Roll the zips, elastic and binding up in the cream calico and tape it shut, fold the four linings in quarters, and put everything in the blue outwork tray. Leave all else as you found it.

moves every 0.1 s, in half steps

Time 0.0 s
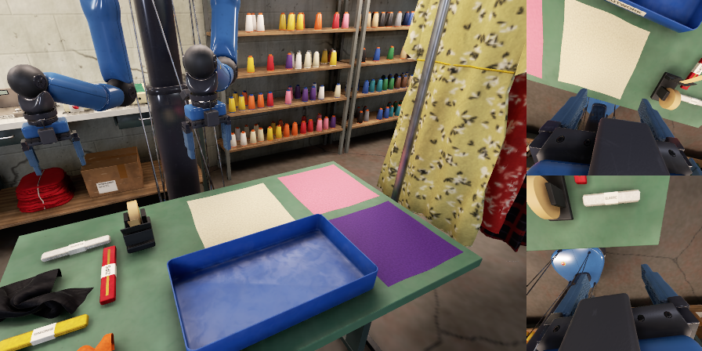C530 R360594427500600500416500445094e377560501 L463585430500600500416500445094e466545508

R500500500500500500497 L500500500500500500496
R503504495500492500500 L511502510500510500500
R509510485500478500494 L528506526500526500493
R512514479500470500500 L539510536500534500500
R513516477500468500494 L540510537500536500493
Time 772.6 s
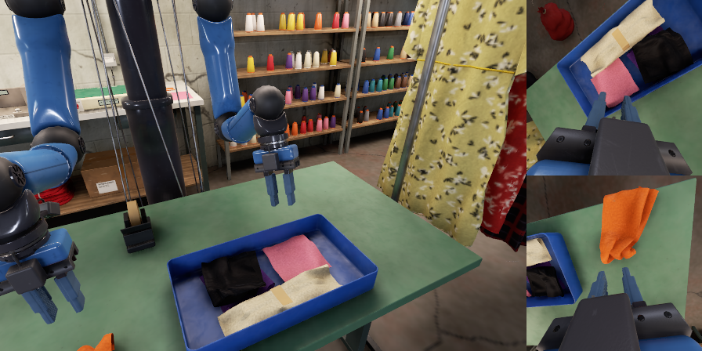C530 R421606324514599495410510459030e384567399 L511600389516593466408527530030e472582474

hold
hold
hold
hold
R505506489496504499500 L504496493497502497500
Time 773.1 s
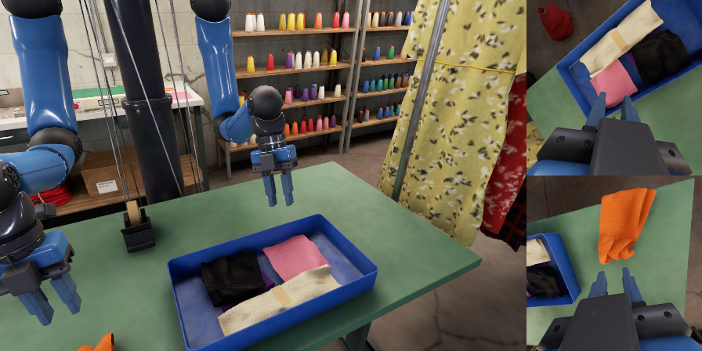C530 R420606324514599495410511459030e383567399 L511599389516593466408527530030e471582473

R509512476494508498500 L507490483492504493500
R513514470492510498500 L508488480490506491500
R513514470492510500503 L508490481492506491503
R513512470492512500500 L510490482492506493500
R515512471490512497500 L510490482490506493500
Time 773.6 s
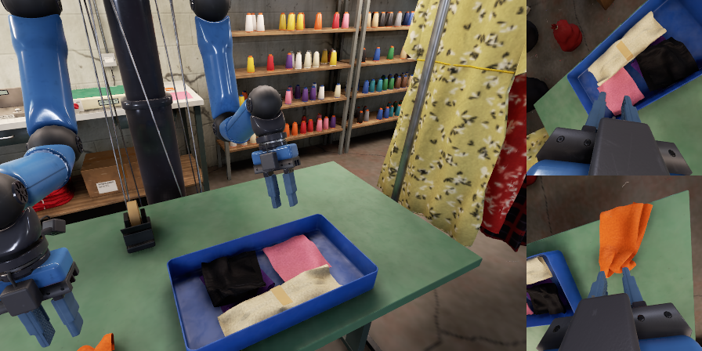C530 R423610316514598487406509467033e385565397 L513597384520588458412535532033e471582473

R512512472490510497500 L510490482490504493500
R512514472492510498500 L508490481490504491500
R512512472492510498500 L508488480490506491500
R512512472492510498500 L510490482492506493500
R512514472492510500500 L510490482492504493503
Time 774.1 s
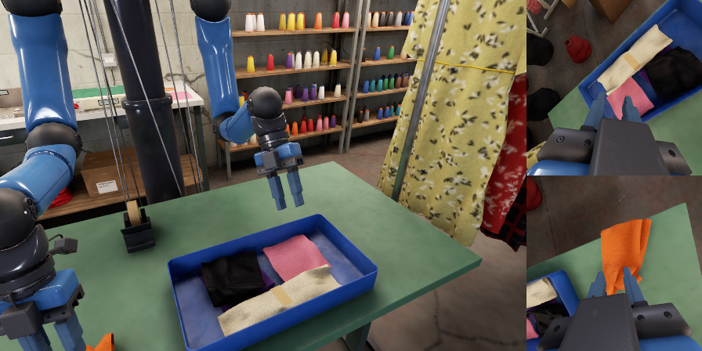C530 R427613308515597478404509475033e387563394 L515594378524583449417545533033e472582473

R512514472490510499500 L510490482490506491500
R513512470490510497500 L510490482490506491500
R512510474492510498500 L507490483492504493500
R507506485 L503492489495502496500
hold
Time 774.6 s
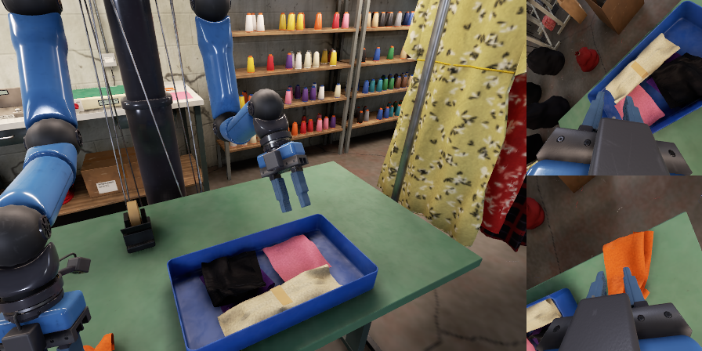C530 R430617301514595471402509483033e389560392 L517592374527577442421552533036e472582473

hold
hold
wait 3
R500498500
Re500508500 Le501508498
Re500516500 Le504514495
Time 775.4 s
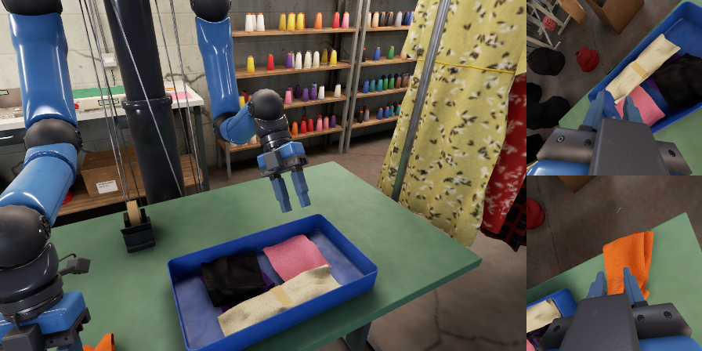C530 R430617301514595471402509483033e389561392 L517592374527577442421552532036e472582473

Re500520500 Le504518493
Re500522500 L500498500e505520491
Re501526498 Le506524487
Re501530498 L500496500e507526485
Re501532498 Le509530484
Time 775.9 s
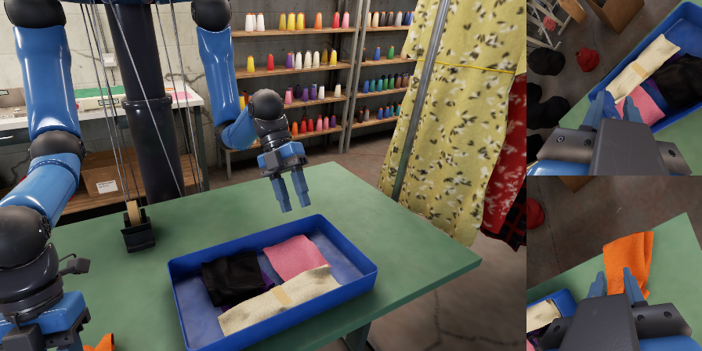C530 R430617301514595471402509483033e389567392 L517592374527577442421552532036e473588470

Re501534496 Le510532482
R500498500e504536495 Le510532480
Re504534495 Le511532478
Re504534495 Le511532478
Re504534493 Le511530478
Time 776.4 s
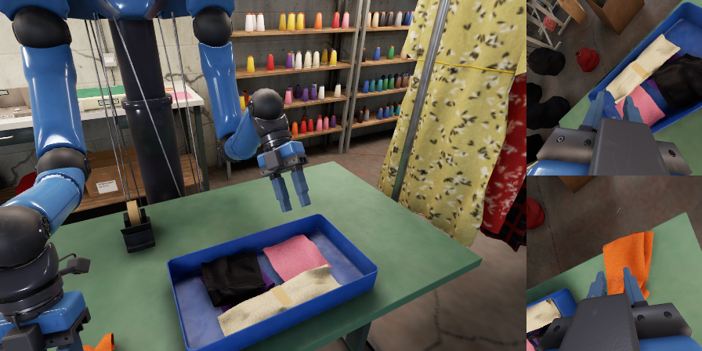C530 R430617301514595471402509483033e390577390 L517592374527577442421552532036e476597464

Re504532493 Le511530478
Re504532493 Le511528476
R500500500e504532493 L500500500e511528476
Re505530491 Le511528476
Re505530491 Le511526476
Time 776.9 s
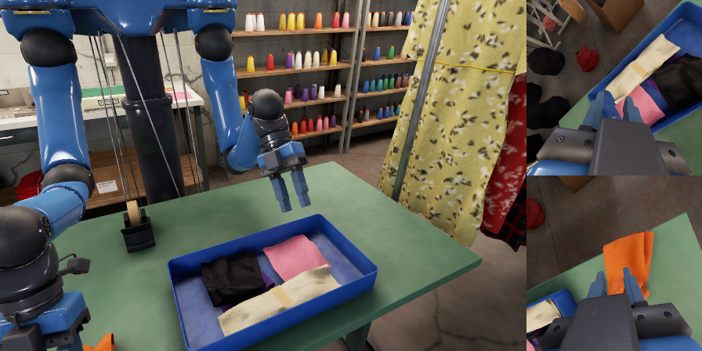C530 R430617301514595471402509483033e391586388 L517592374527577442421552532036e479605458

Re504526493 Le511522478
R500500500e504520495 L500500500e509518484
Re504516495 Le506514487
hold
R500500500e501508498 Le504508495
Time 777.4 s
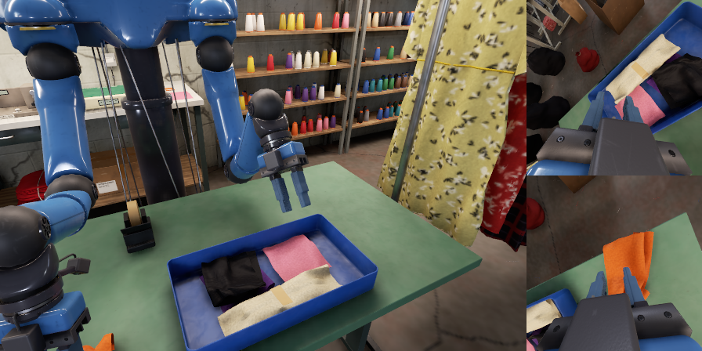C530 R430617301514595471402509483033e392591387 L517592374527577442421552532036e481609453

hold
hold
hold
hold
R503514489501500502500
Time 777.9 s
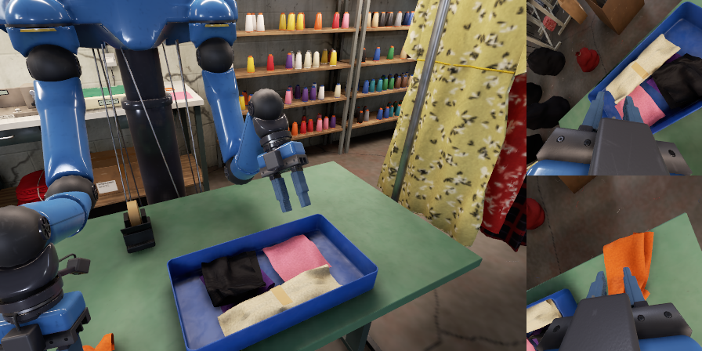C530 R430617301514595471402509483033e392591386 L517592374527577442421552532036e481610452

R507526475503502505500
R511528472504502507500
R510526474502500507500
R509526478502500507500
R508526481505502506500 L499500502
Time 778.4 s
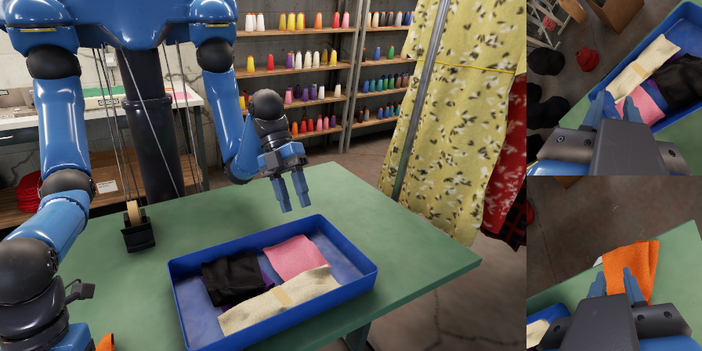C530 R432624294508596474401503484033e395584381 L517592374527577442421552532036e481610452

R505524485505502506500
R502522486502500507500
R503522490
R502522492
R502522492
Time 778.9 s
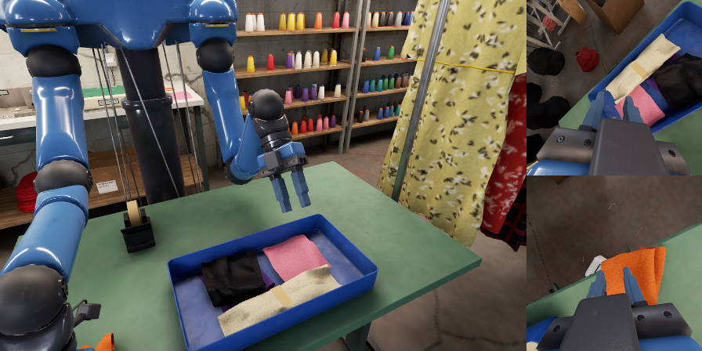C530 R433631291503597476401500484033e397577377 L517592374527577442421552532036e481610452

R502520494
R501518496
R501514496
R501512498
R500510500
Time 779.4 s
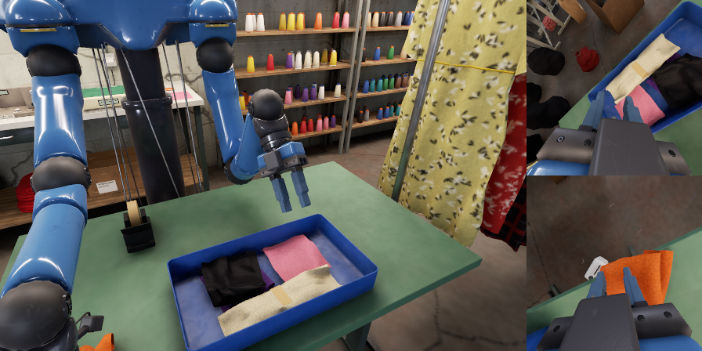C530 R434636290504597476401500484033e398575376 L517592374527577442421552532036e481610452

R499510502
R499508502
R500506500
R500506500
hold
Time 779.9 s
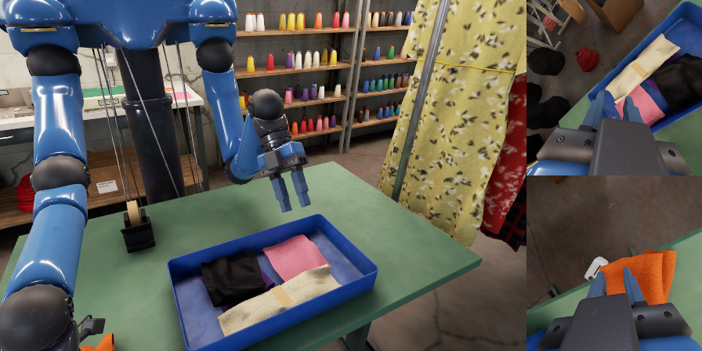C530 R434637290504597475401500484033e398574376 L517592374527577442421552532036e481610452

hold
R500506500502500501495
hold
R498506501500500500495
hold
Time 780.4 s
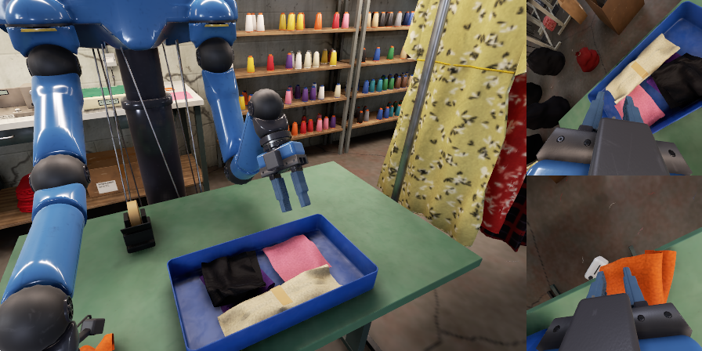C530 R434637290504597476401500484032e398574376 L517592374527577442421552532036e481610453

R500506500500500500504
R500506500500500500504
R499506502500500500504
R499506502500500500504
R499506502502500501504
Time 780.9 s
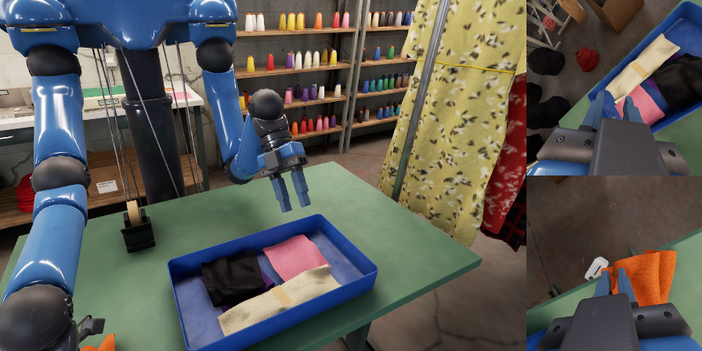C530 R434637289504597475401500484016e398575376 L517592374527577442421552532036e481610452

R499506502502500501504
R499506502500500500504
R499506502500500500504
R499506502500500500504
R499506502502500501504
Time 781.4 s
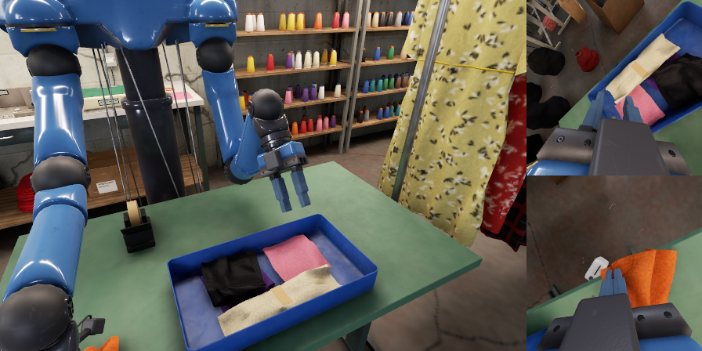C530 R434637290504597475401500484003e398575376 L517592374527577442421552532036e481610452

R498506501502500501504
R498506501500500500504
hold
hold
R499500502
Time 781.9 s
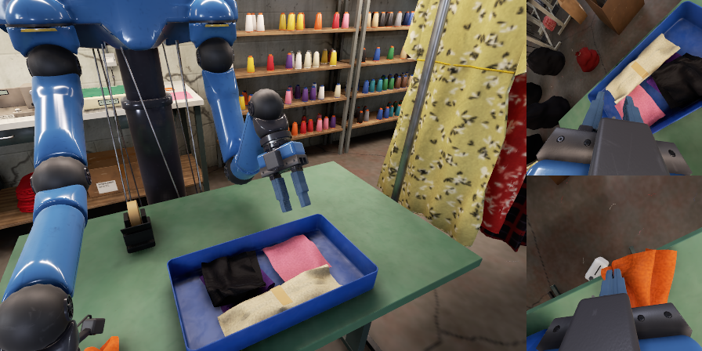C530 R434637290504597475401500484002e398575376 L517592374527577442421552532036e481610452

R499492502498500501500
R499484504496500501500
R498476506496500499500
R497474510496500499500
R500474508494500500500
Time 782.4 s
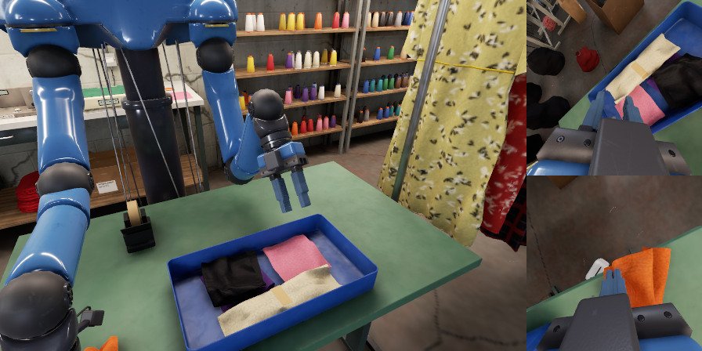C530 R434633291504596472401500484002e397580379 L517592374527577442421552532036e481610452

R500474508492500500500
R497470510488500498500
R495466515486500498500
R497462518486500498500
R496458520488500498500
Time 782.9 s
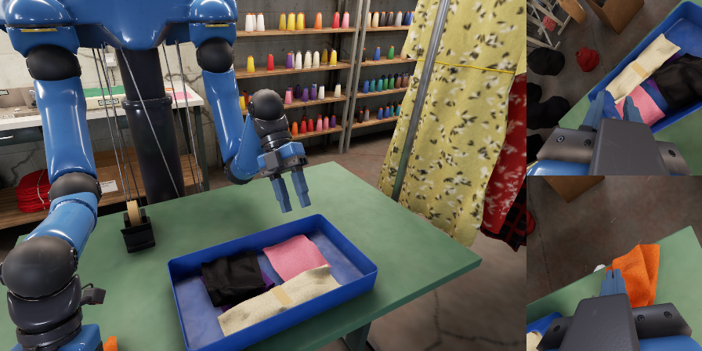C530 R433624294506592461401500484002e395590386 L517592374527577442421552532036e481610452

R496460522488500498500
R497476516
hold
hold
hold
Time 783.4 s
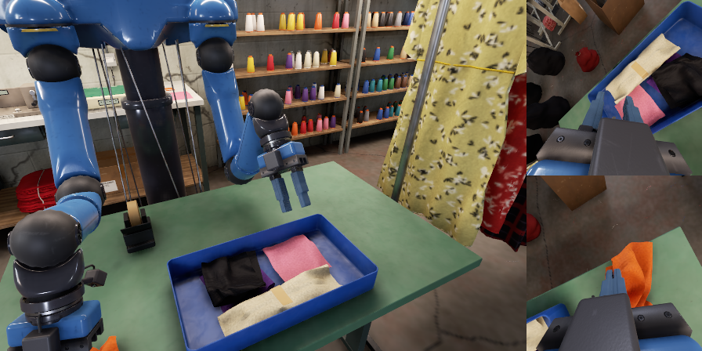C530 R432619297506590457401500484002e394593390 L517592374527577442421552532036e481610452

hold
hold
R498496499 L500496500
R500490500e500492500 L500490500e499492502
R500482500e499482502 L500482500e499482502
R500472500e499472502 L499472502e499472504
